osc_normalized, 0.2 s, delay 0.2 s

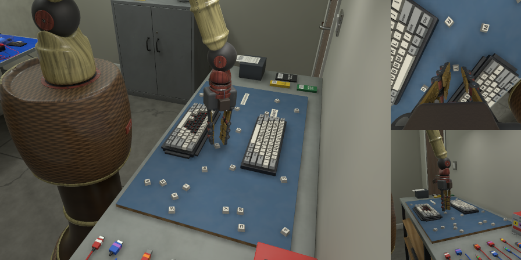R 515 -44 54, 0 0 -100, -93 -37 0, 28. Base. Camera 531 -876 657, -9 82 -57, 99 11 0

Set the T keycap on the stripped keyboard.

[-0.002, 0.001, -0.065, 0.000, 0.003, 0.016, 0.58, 0.000, 0.000, 0.000]
